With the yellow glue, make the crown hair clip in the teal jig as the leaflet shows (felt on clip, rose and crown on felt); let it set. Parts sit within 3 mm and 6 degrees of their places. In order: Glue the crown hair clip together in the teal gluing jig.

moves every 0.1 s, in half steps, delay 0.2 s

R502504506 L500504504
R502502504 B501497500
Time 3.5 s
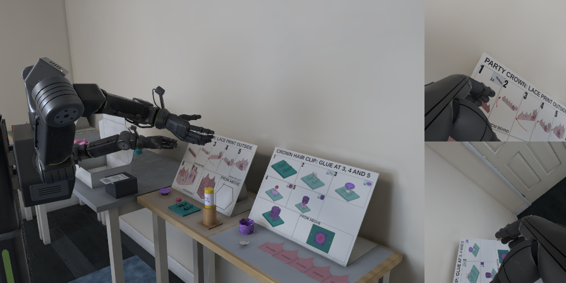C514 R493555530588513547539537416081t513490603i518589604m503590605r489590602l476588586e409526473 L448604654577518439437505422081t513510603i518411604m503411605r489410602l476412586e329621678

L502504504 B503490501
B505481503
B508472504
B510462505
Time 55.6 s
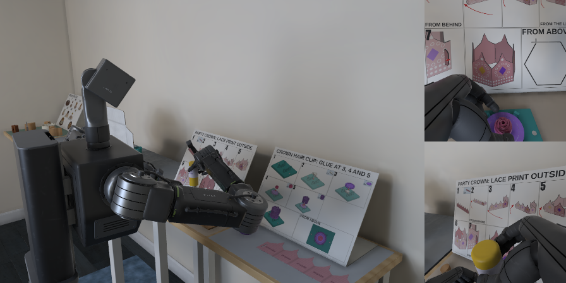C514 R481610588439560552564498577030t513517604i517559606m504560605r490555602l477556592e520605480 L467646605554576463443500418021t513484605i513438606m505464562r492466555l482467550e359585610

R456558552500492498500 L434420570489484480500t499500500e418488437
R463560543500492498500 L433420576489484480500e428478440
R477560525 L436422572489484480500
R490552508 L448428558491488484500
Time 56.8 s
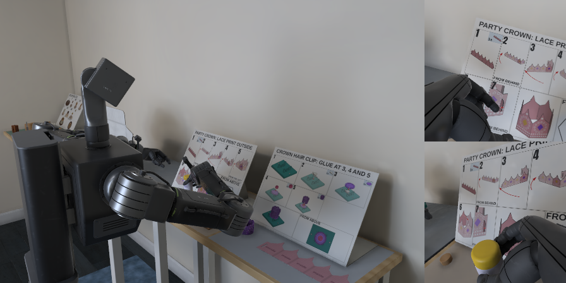C514 R474629602436561548559498581030t513517604i517559606m504560605r490555602l477556592e511613491 L448618628573559466458501409021t512484605i513438606m505464562r492466555l482467550e338577593

R485500519
R480500515
R476500509
R474500503
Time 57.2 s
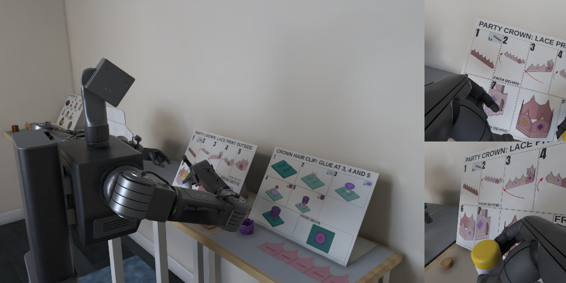C514 R472629607436561548559498581030t513517604i517559606m504560605r490555602l477556592e509612495 L448618628573559466458500409021t512484605i513438606m505464562r492466555l482467550e338577593

R474500497
R474500491
R476500487
R479502481
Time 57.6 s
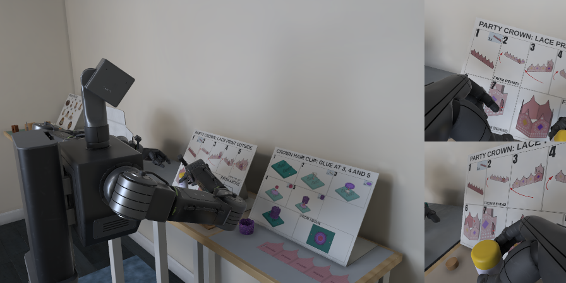C514 R468628608437561548559498581030t513517604i517559606m504560605r490555602l477556592e508613497 L448618628573559466458501409021t512484605i513438606m505464562r492466555l482467550e338577593

R483500477
R489502474
R493500472
R499502472
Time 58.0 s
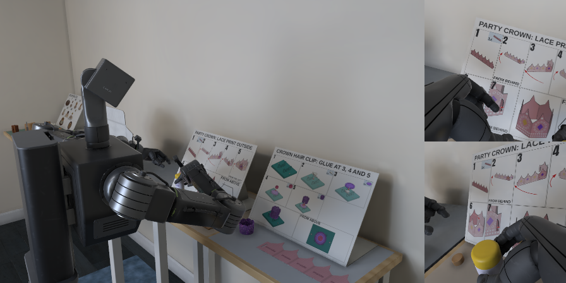C514 R464628605437561548559498581030t513517604i517559606m504560605r490555602l477556592e508615495 L448618628573559466458501409021t512484605i513438606m505464562r492466555l482467550e338577593

R505500472
R511500474i500492498m499496499
R517500477e519490481
R521500483e519486483
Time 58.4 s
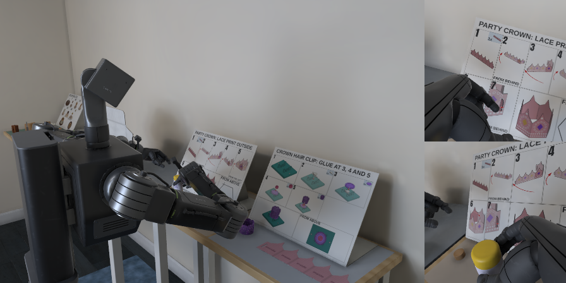C514 R464628600437561548559498581030t513517604i517559606m504560606r490555602l477556592e509617491 L448618628573559466458501409021t512484605i513438606m505464562r492466555l482467550e338577593

R524500487
R526500493
R526502499
R524502505
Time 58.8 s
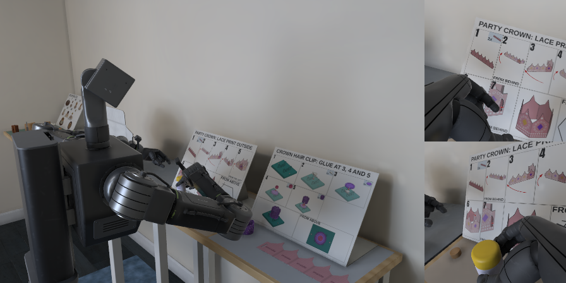C514 R468628597437561548559498581030t513517604i518559605m503560605r490555602l477556592e512615488 L448618628573559466458501409021t512484605i513438606m505464562r492466555l482467550e338577593

R520498509
R514482508
R508462500
R510446488
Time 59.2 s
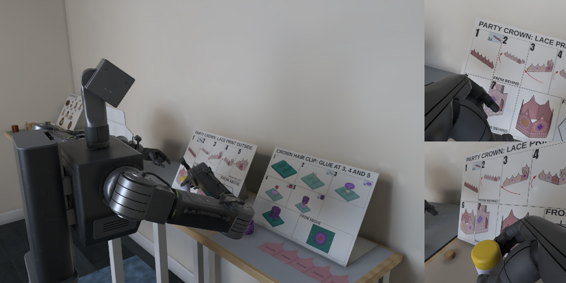C514 R473628599437561548559498581030t513517604i518559605m503560605r490555602l477556592e513613489 L448618628573559466458501409021t512484605i513438606m505464562r492466555l482467550e338577593

R519442471e527460483
R538452447e539462455
R558466426e546468428
R567472412e545472412
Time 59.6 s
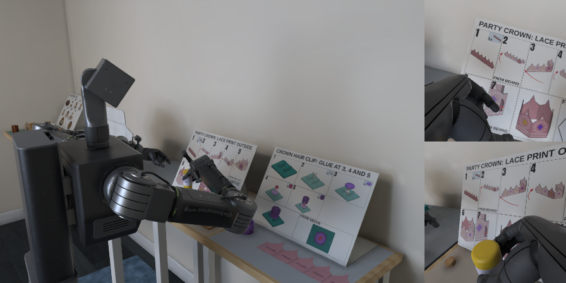C514 R475619596437561548559498581030t513517604i518559605m503560605r490555602l477556592e517608485 L448618628573559466458501409021t512484605i513438606m505464562r492466555l482467550e338577593

R571472408e543470403
R569472408e537468399 L500500498
R567478414e527470407
R552504432e515486423
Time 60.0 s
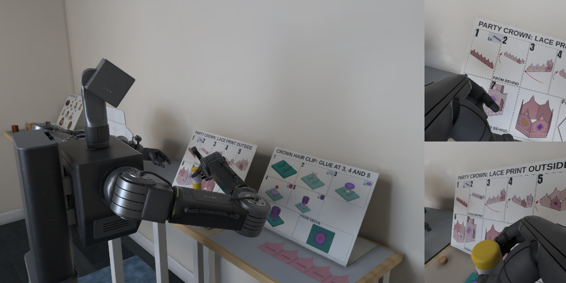C514 R487614581437561548560498580030t513517604i518559605m503560605r490555602l477556592e525603468 L448618628573559466458501409021t512484605i513438606m505464562r492466555l482467550e338577593

R533536457e504506448
R515556477e497520472
R506556490e494524486
R500538496e496514494
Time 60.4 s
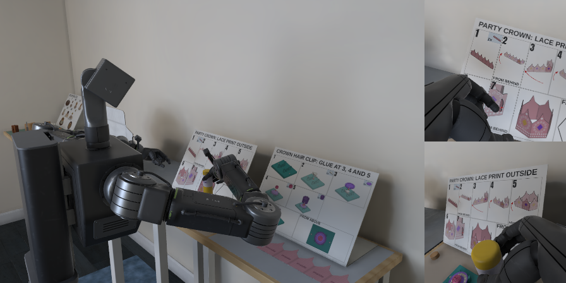C514 R495615570437561548559498581030t513517604i518559605m503560605r490555602l477556592e526604457 L448618628573559466458501409021t512484605i513438606m505464562r492466555l482467550e338577593

R498520496
hold
hold
hold
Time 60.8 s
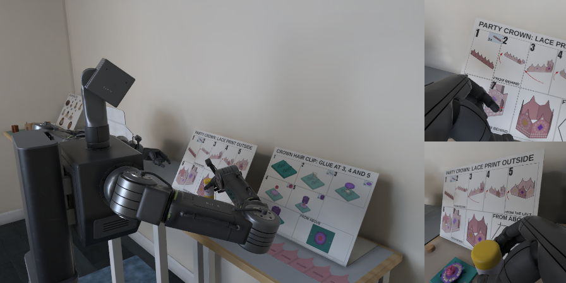C514 R496621570437561548559498581030t513517604i518559605m503560605r490555602l477556592e525606456 L448618628573559466458501409021t512484605i513438606m505464562r492466555l482467550e338577593

R500510498
R502520498
R500528498
R500528496
hold
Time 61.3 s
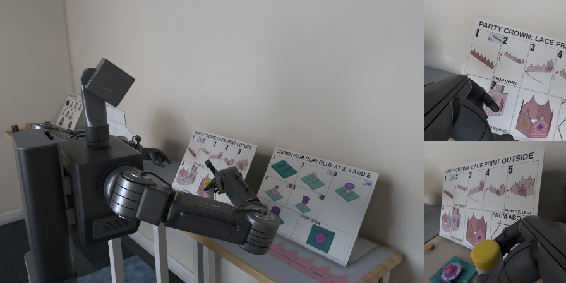C514 R496624570437561548559498581030t513517604i518559605m503560605r490555602l477556592e525608456 L448618628573559466458501409021t512484605i513438606m505464562r492466555l482467550e338577593

hold
R500502498
R500502498
hold
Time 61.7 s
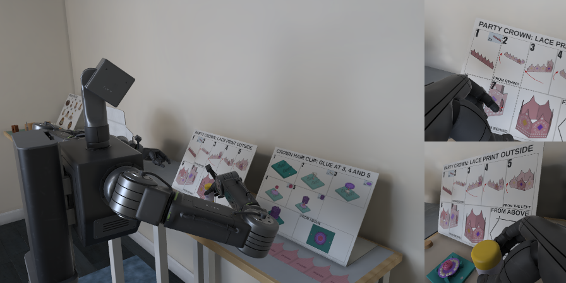C514 R496626570437561548559498581030t513517604i518559605m503560605r490555602l477556592e524609456 L448618628573559466458501409021t512484605i513438606m505464562r492466555l482467550e338577593

hold
R500508498
R500516498
R498522498
R498522496
R498516496
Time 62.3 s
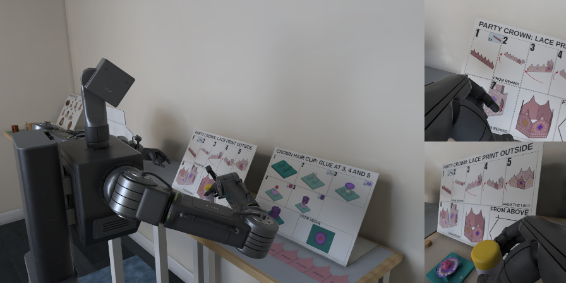C514 R496628570437561548559498581030t513517604i518559605m503560605r490555602l477556592e524610456 L448618628573559466458501409021t512484605i513438606m505464562r492466555l482467550e338577593

hold
hold
R500502498
hold
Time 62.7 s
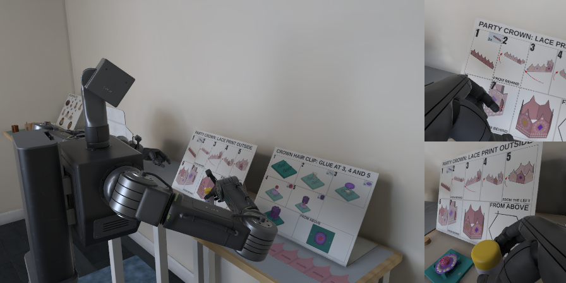C514 R496630570437561548559498581030t513517604i518559605m503560605r490555602l477556592e523611456 L448618628573559466458501409021t512484605i513438606m505464562r492466555l482467550e338577593

Rt500509499i500494499r499500500
Rt500503500i500498500m500499500r499500500
Rt500499500i500501500m500501500r500501500l500501500
Rt500499500i500501500m500502500r501502500l500502500
Rt500498500i500502500m500502500r501503500l500503500
Rt500498500i500502500m500503500r500503500l500503500
Rt500495500i500506500m500506500r500507500l500507500
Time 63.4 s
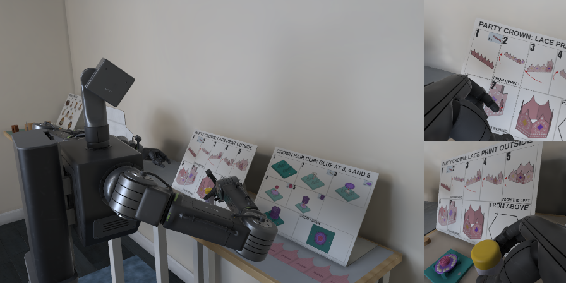C514 R496631570437561548559498581034t513515605i518561606m503561606r490556602l477558592e523611456 L448618628573559466458501409021t512484605i513438606m505464562r492466555l482467550e338577593

Rt500490500i500511500m500511500r500512500l500516500
Rt500486500i500515500m500514500r500518500l499519498
Rt500487500i500514500m500514500r500516500l500516496
Rr500513500
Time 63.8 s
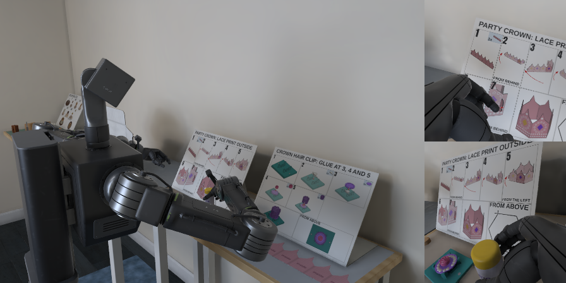C514 R496631570437561548559498581053t513506605i518572606m503572606r490569603l476574592e523611456 L448618628573559466458501409021t512484605i513438606m505464562r492466555l482467550e338577593

hold
hold
hold
R502498496
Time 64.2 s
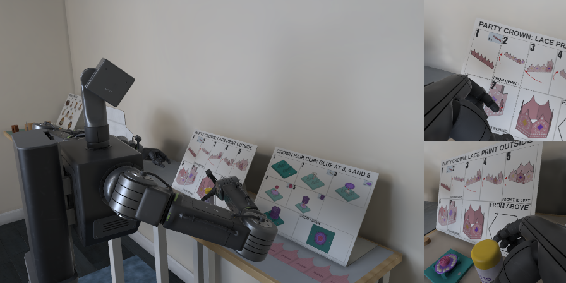C514 R496631570437561548559498581071t513498605i518580606m503581606r490581603l477579590e523611456 L448618628573559466458501409021t512484605i513438606m505464562r492466555l482467550e338577593

R514488488
R525476477
R537466471
R543464465502502500500
R557476456502508502500e510464450
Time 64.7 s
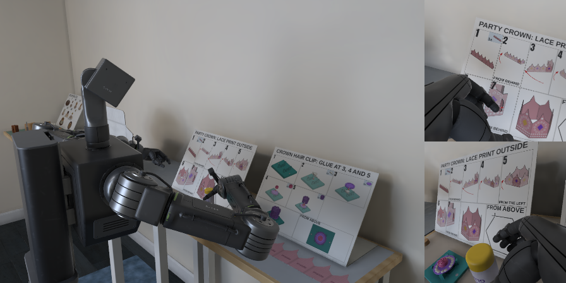C514 R501626566437561548559498581071t513498605i518581606m503581606r490581603l477579590e525608453 L448618628573559466458501409021t512484605i513438606m505464562r492466555l482467550e338577593

R568492448502516502500e504476438
R580522439500522502500
R584546435500524504500
R588558433500526504500
